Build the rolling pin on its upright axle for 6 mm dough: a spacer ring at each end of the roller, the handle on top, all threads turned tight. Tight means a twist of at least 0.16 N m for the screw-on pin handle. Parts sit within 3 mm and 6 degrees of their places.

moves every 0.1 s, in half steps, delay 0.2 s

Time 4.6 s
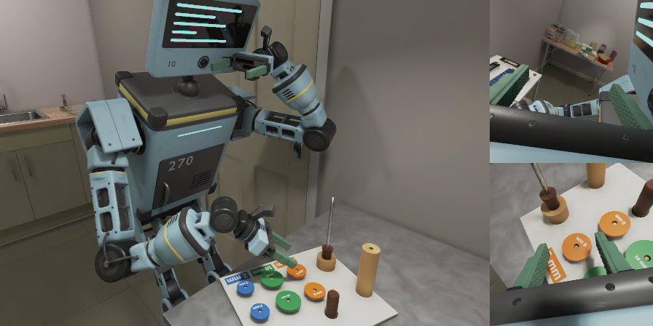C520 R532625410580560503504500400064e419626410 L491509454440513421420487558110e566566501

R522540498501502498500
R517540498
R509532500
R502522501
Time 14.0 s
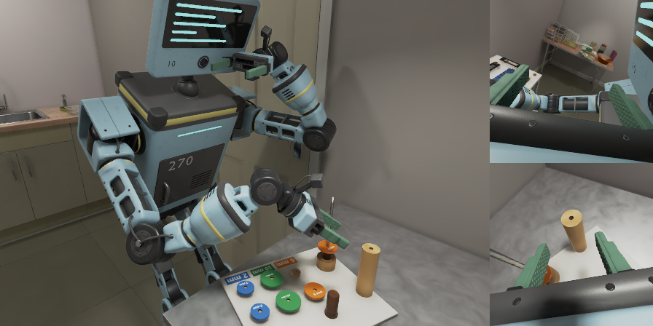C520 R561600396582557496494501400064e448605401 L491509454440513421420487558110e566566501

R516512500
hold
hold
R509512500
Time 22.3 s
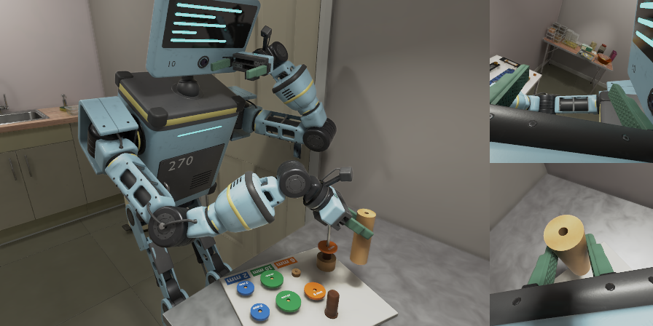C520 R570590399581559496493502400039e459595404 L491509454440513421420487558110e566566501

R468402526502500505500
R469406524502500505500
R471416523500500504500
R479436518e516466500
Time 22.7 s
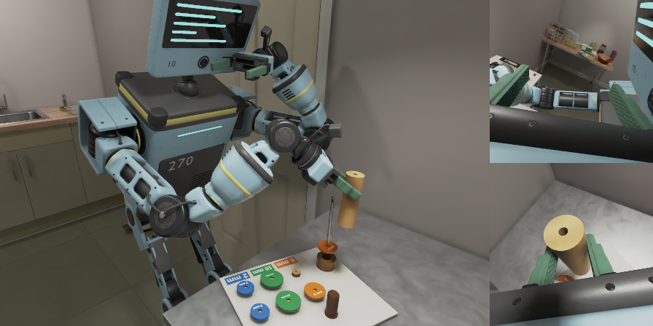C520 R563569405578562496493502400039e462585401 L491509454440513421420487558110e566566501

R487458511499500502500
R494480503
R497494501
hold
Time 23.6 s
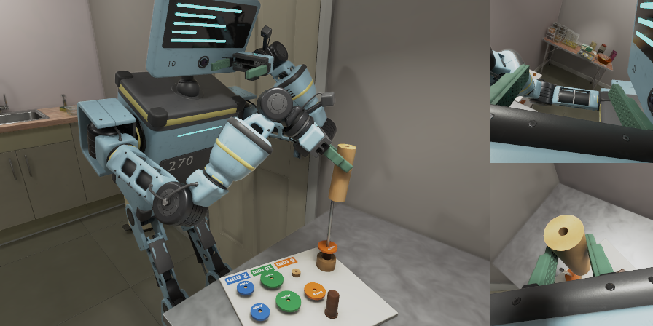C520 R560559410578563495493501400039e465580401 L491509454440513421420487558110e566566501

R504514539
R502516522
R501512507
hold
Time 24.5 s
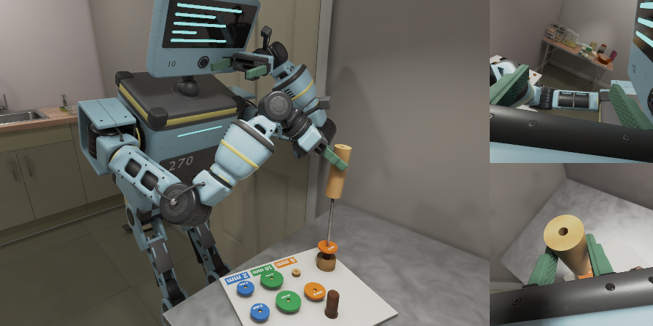C520 R561562419577563496493502400039e466582404 L491509454440513421420487558110e566566501

R502510501
R503510499
R503510499
R503510499
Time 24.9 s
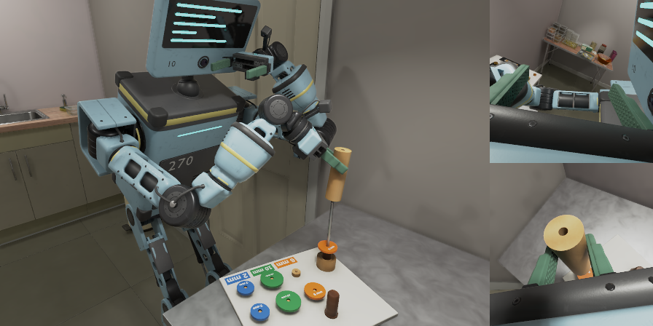C520 R561565418577563496493502400039e466584404 L491509454440513421420487558110e566566501

R502510501
R502510501
R502510501
R500508500
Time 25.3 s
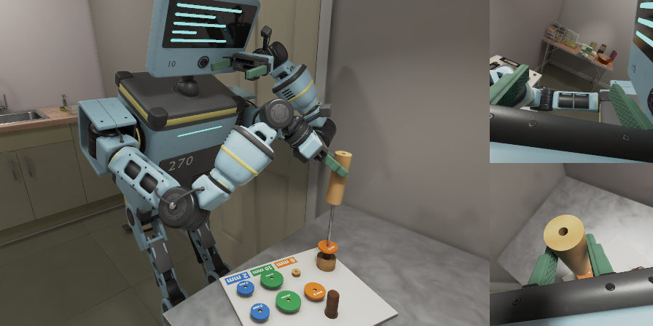C520 R562567418577563496493502400039e465585405 L491509454440513421420487558110e566566501

hold
hold
hold
R496510500500500496500
R490522501499500490500
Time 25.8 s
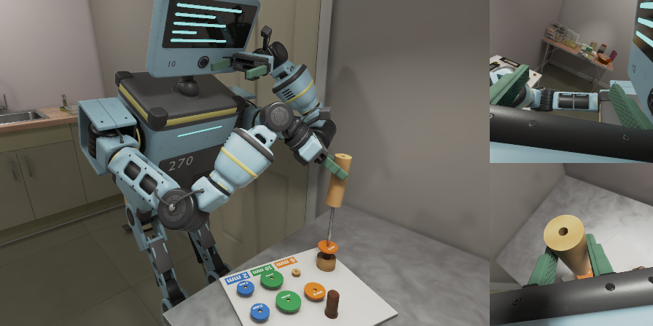C520 R562568418577563496493502400039e465586405 L491509454440513421420487558110e566566501

R487536502500500488500e473550503
R488546500500500491500e469554506
R493564501500500496500
R498578499
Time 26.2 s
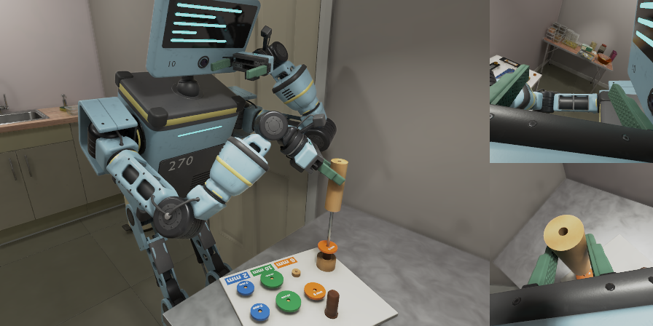C520 R560574419581558496493502400039e459596405 L491509454440513421420487558110e566566501

R500582500
R499578502
R500564500
R502546501
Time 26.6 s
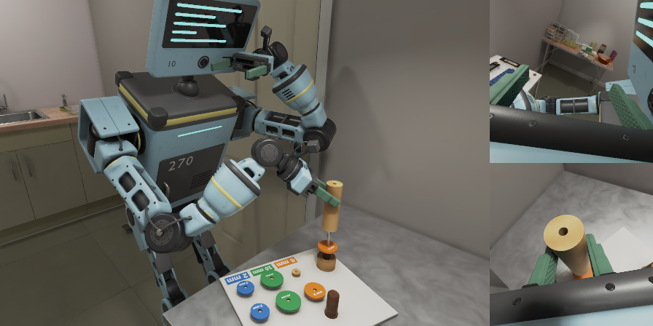C520 R559591419582557495493502400039e452606407 L491509454440513421420487558110e566566501

R500530500
R498520499
hold
R500502500
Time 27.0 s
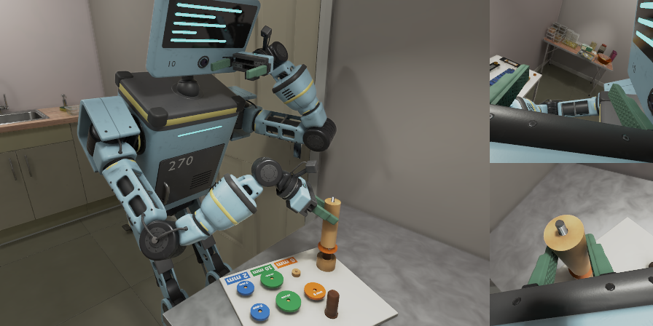C520 R559600419582557495493502400039e449609408 L491509454440513421420487558110e566566501

hold
hold
R500500500500500500525
hold
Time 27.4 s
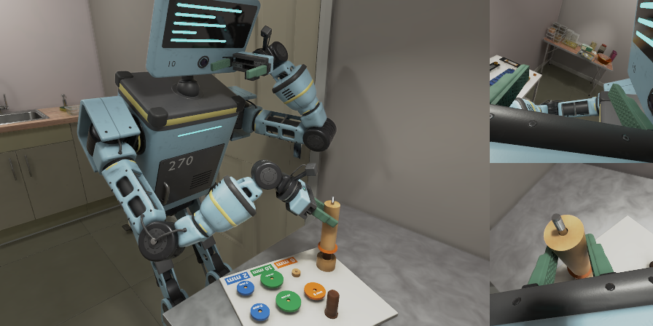C520 R559601418582557495493502400039e449609408 L491509454440513421420487558110e566566501

hold
hold
hold
hold
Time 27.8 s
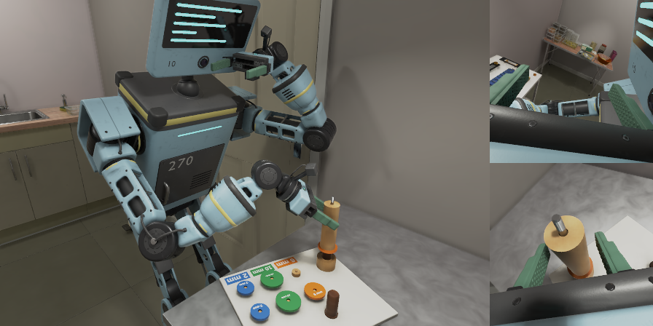C520 R559601418582557495493502400064e449609408 L491509454440513421420487558110e566566501

R487506502
R471514502
R452524501
R437532498
R439542478
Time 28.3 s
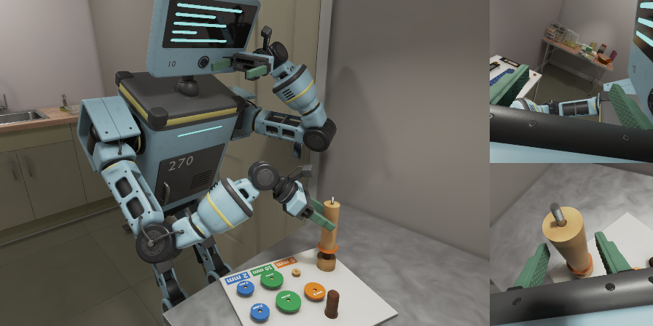C520 R555603419582557495493502400064e444613407 L491509454440513421420487558110e566566501

R451548452
R469550433499498502500
R484546421
R491544420501500503500
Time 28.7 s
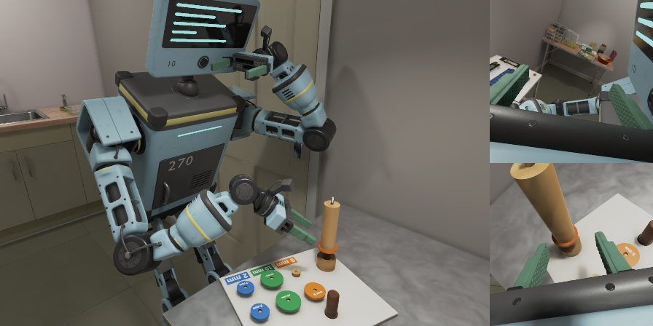C520 R543613412582557495493501400064e429618403 L491509454440513421420487558110e566566501

R494538428
R495528447499500502500
R496518466
R499508486
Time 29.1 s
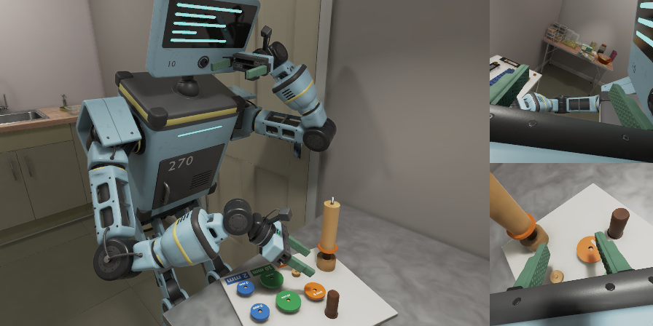C520 R541622395581558495493501400064e423616398 L491509454440513421420487558110e566566501

R500502496
hold
R500500500
R500502500
R504510500
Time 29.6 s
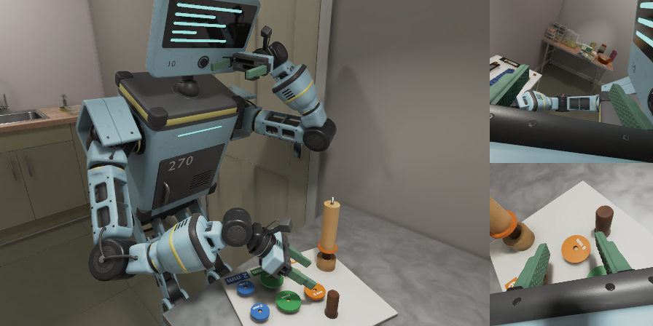C520 R541623392581559495493501400064e423616398 L491509454440513421420487558110e566566501

R512520500
R521532500
R523542499
R516542500
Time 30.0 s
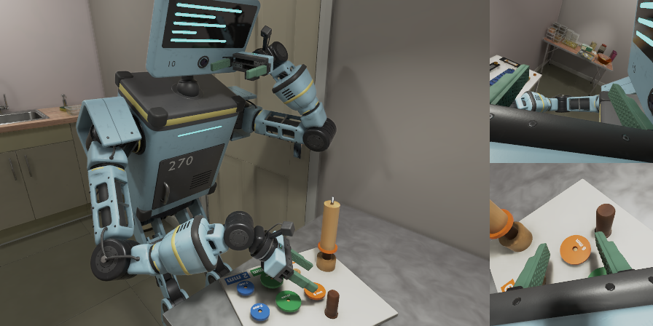C520 R543627392581559495493501400064e424616399 L491509454440513421420487558110e566566501

R507534499
R503522499
R500514500
hold
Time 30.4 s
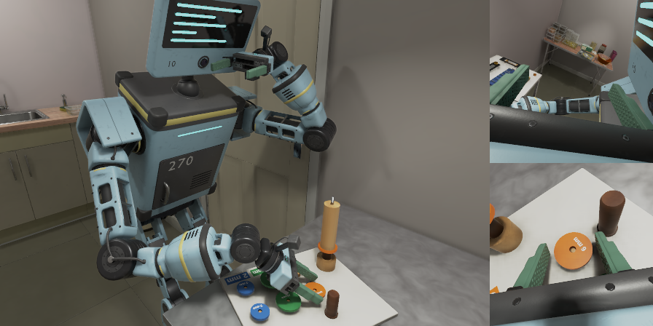C520 R546635392581559495493501400064e426618401 L491509454440513421420487558110e566566501

hold
R500500500500500500481
hold
hold
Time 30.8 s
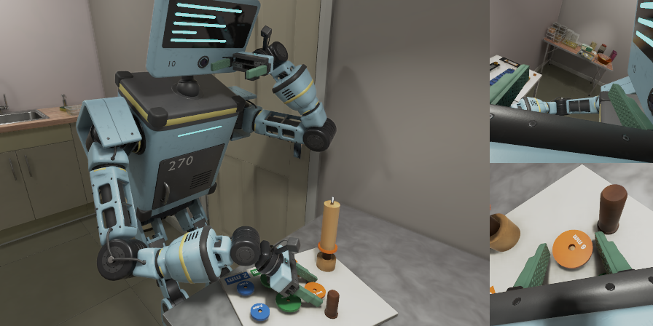C520 R545636392581559495493501400055e425618402 L491509454440513421420487558110e566566501

hold
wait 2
R500486500
R500470500
R501452498
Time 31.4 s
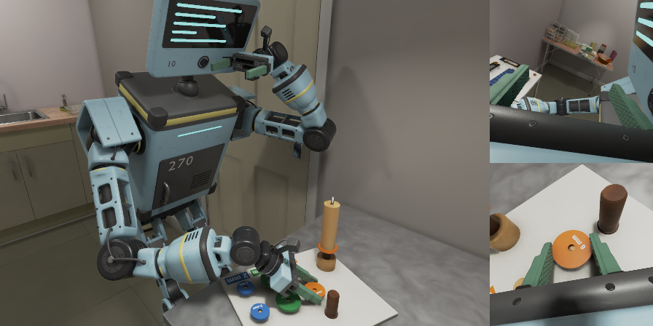C520 R545635392581559495493501400049e425618401 L491509454440513421420487558110e566566501

R500434500
R502418505
R503408511501500503500
R506406519501500507500
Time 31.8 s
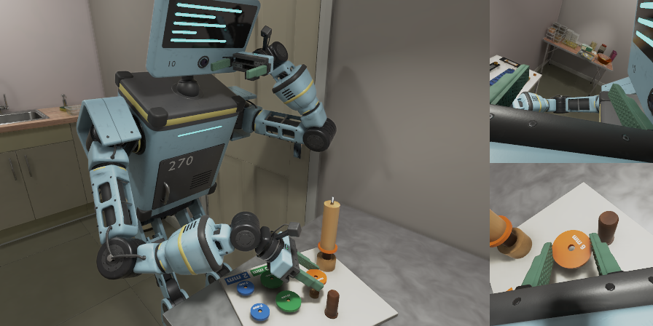C520 R545621392581559495493501400049e428614398 L491509454440513421420487558110e566566501

R511408526500500509500
R513412535501500510500
R514416542500500512500
R513422543500500512500
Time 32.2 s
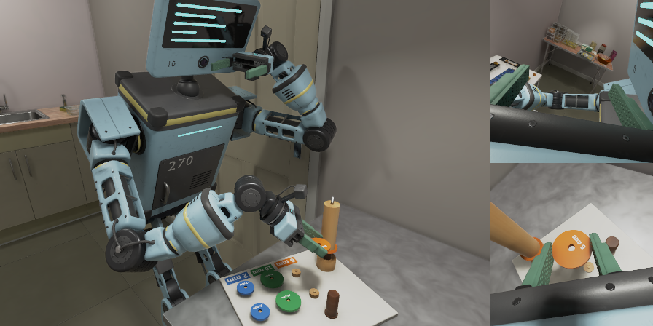C520 R547600398577563496493501400049e438605395 L491509454440513421420487558110e566566501

R513430539500500512500
R510448528500500509500
R506466519500500504500
R502484508
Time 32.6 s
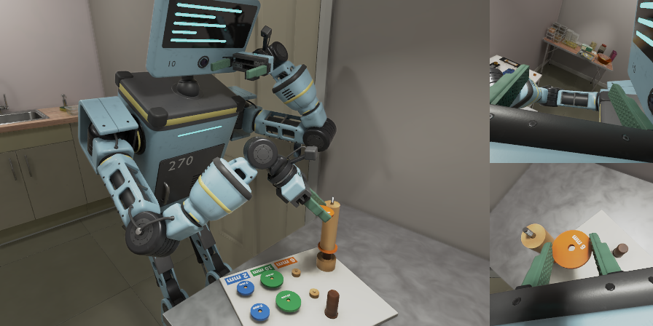C520 R550585406572570496493500400049e450594395 L491509454440513421420487558110e566566501

hold
R500500500
hold
R501500503
R508490511
R520482522
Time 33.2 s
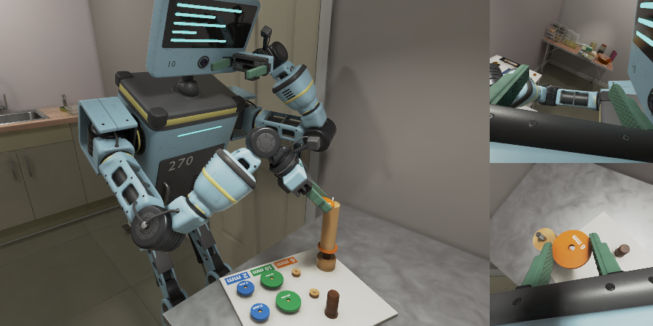C520 R550583408571570496493501400049e452593395 L491509454440513421420487558110e566566501

R533486539
R541498550e543490535
R532508541500500500500
R519516524
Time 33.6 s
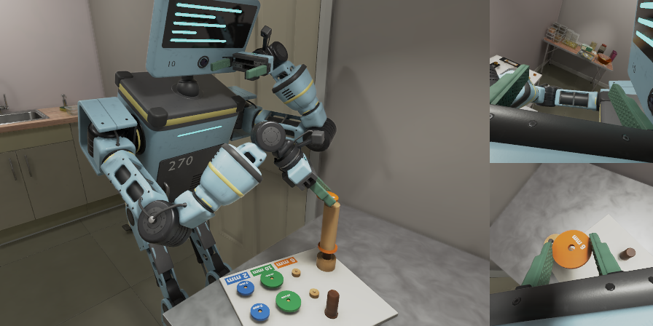C520 R555581414571570496493501400049e459590400 L491509454440513421420487558110e566566501

R507512508
hold
hold
hold
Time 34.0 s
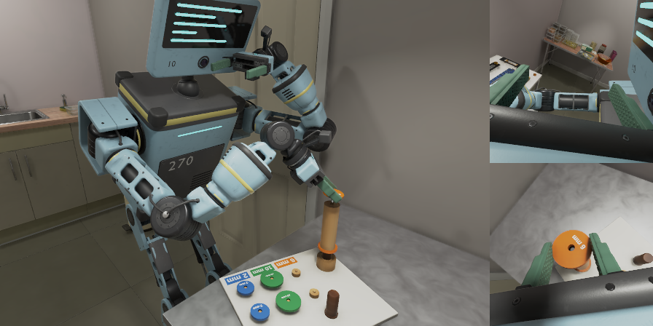C520 R559583419571570496494501400049e461590402 L491509454440513421420487558110e566566501

R500502500
R500506500
R500510500
R500510500
R503510499
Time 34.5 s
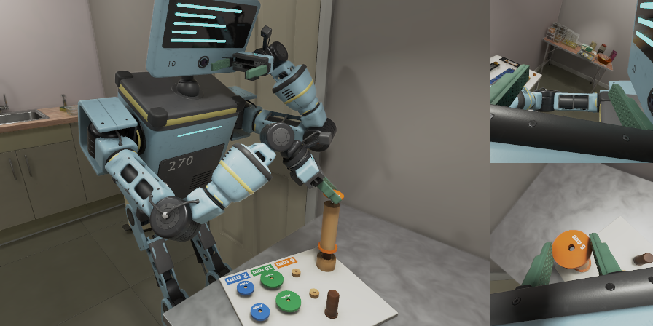C520 R559584419571570496494501400049e460591402 L491509454440513421420487558110e566566501

R503510499
R502512501
R502512501
R503510499
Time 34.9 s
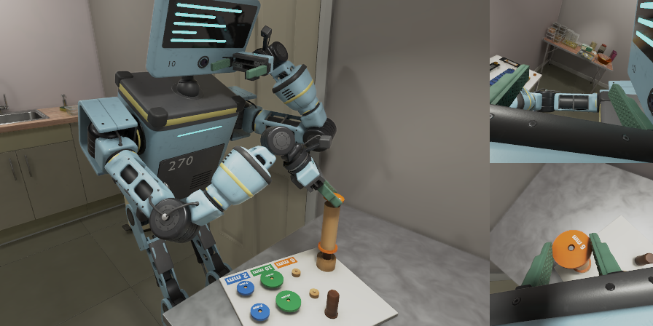C520 R560587419571570496494501400049e460592403 L491509454440513421420487558110e566566501

R501508498
R500506500500500496500
R497504501500500488500
R496504500498500483500
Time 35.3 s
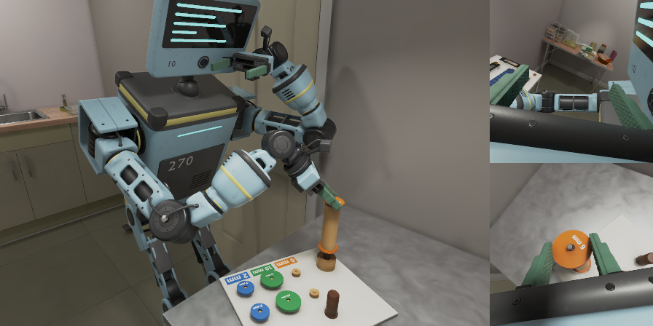C520 R560589419572569496494501400049e459594403 L491509454440513421420487558110e566566501

R496504500499500481500
R497502501500500484500
hold
hold
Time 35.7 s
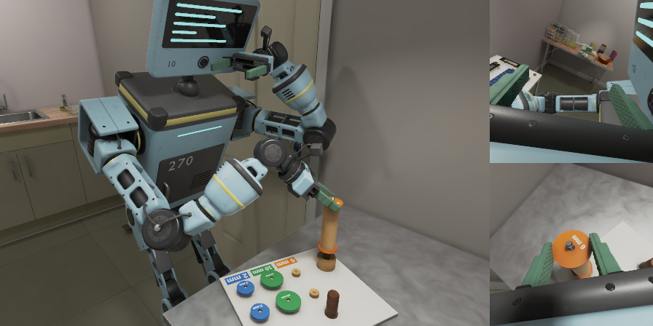C520 R559589419580560495494501400049e454600402 L491509454440513421420487558110e566566501

hold
R500500500500500500514
hold
hold
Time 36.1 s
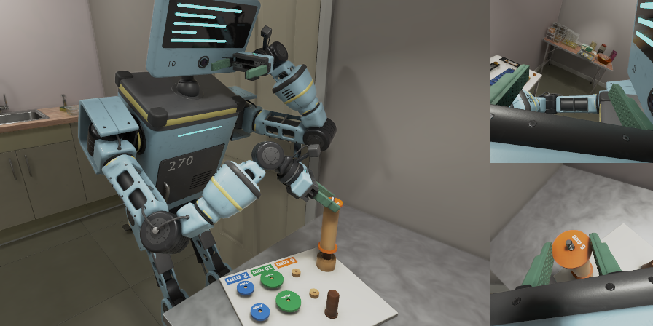C520 R559589419581559495494501400058e453600402 L491509454440513421420487558110e566566501

hold
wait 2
R486506501
R470514502
R447526501
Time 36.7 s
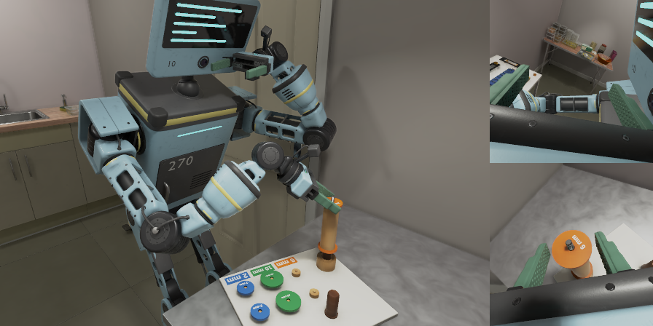C520 R558590419581559495493501400063e452601402 L491509454440513421420487558110e566566501

R432538495500500500485
R440548467
R460554439
R480554420
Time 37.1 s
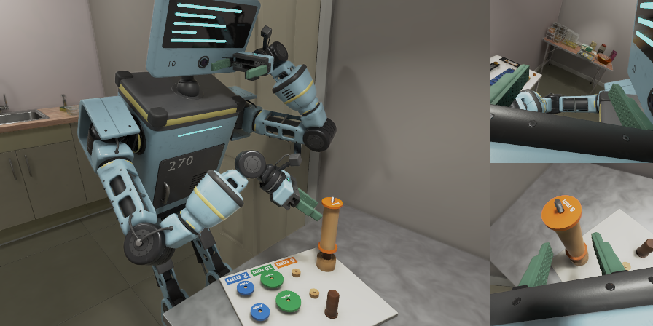C520 R545598416581559495493501400048e440608398 L491509454440513421420487558110e566566501

R492552411501500498500
R497550409
R498550412
R499546415
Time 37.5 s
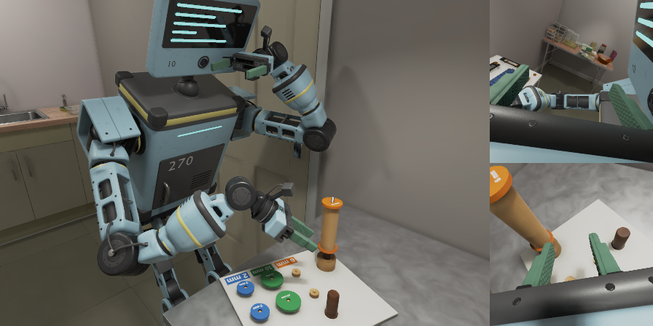C520 R543609397581558495493501400048e428610394 L491509454440513421420487558110e566566501

R498544421
R498532442
R500520463
R501508482
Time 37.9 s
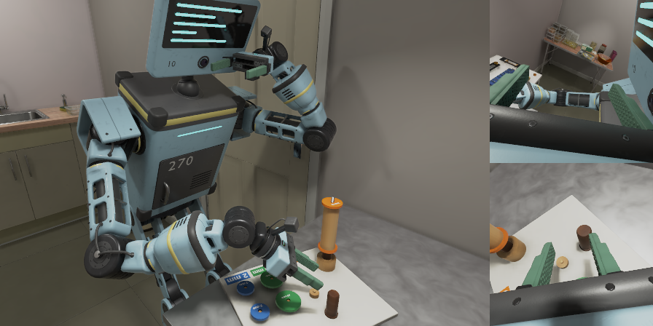C520 R542618380581558495493501400048e424609391 L491509454440513421420487558110e566566501

hold
R500500500
hold
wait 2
R509510500
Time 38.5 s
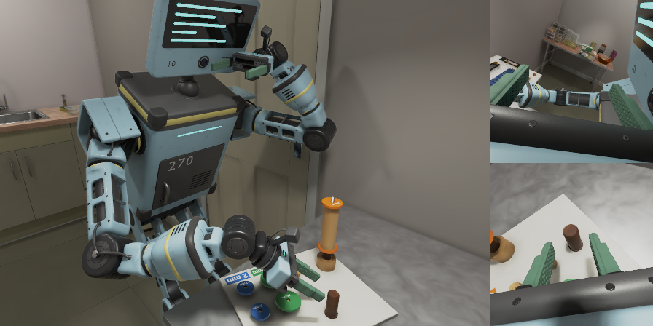C520 R542620378581558495493501400048e424609391 L491509454440513421420487558110e566566501

R518520501
R528532499
R533540498
R530536498
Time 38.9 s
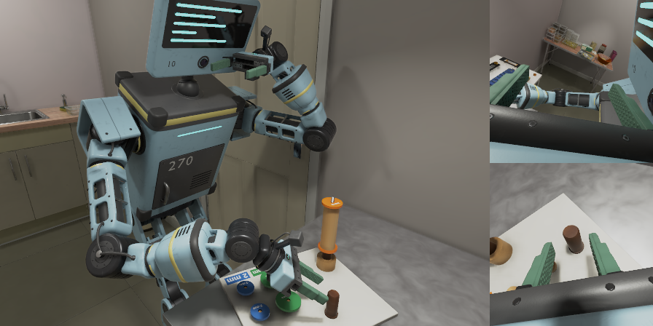C520 R546624378581558495493501400048e427609393 L491509454440513421420487558110e566566501

R524528497
R517520498
R512512500
R504506500
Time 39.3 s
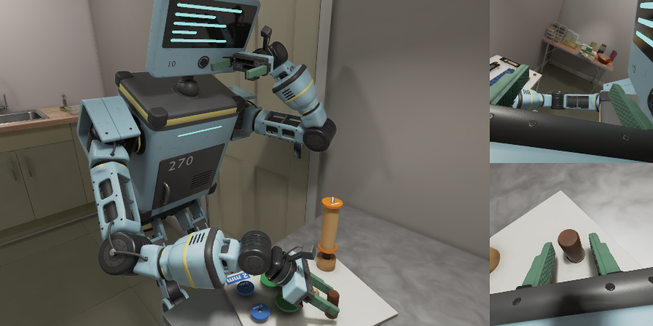C520 R552630378581558495493501400048e432610395 L491509454440513421420487558110e566566501

hold
hold
R500500500500500500472
hold
hold
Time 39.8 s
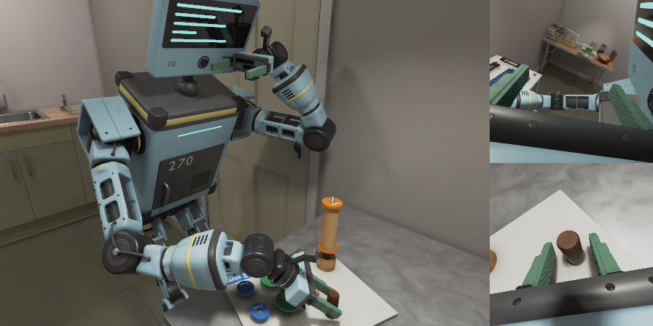C520 R552631378581558495493501400048e432610396 L491509454440513421420487558110e566566501

hold
hold
hold
R500500500500500500495
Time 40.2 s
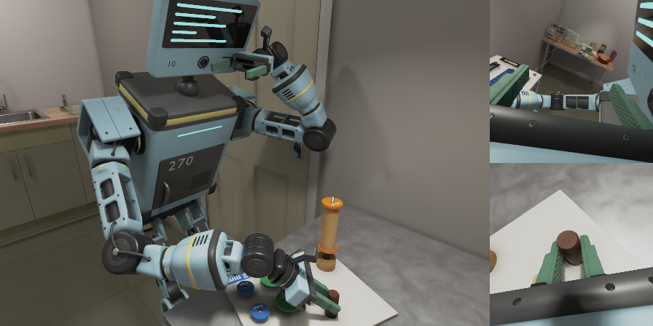C520 R552631378581558495493501400025e432610396 L491509454440513421420487558110e566566501

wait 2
R500486500
R500472500
R500454504
R502440513
R505428528
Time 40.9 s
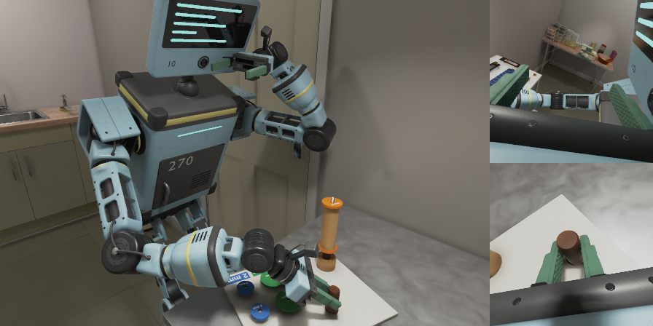C520 R552626378581558495493501400025e433608395 L491509454440513421420487558110e566566501

R508422543
R510418549
R509418550
R511418551
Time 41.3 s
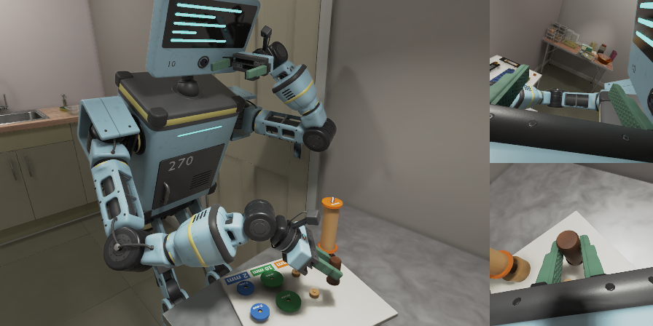C520 R554609387581558495493501400025e437604393 L491509454440513421420487558110e566566501

R509420550
R508426548
R508434543
R508452532
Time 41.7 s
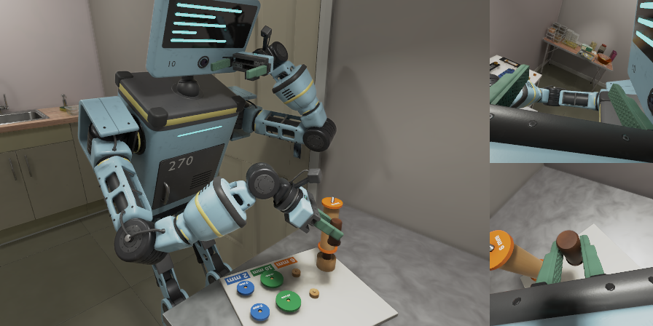C520 R555591398581558495493501400025e444598393 L491509454440513421420487558110e566566501

R503468520
R501486510
hold
hold
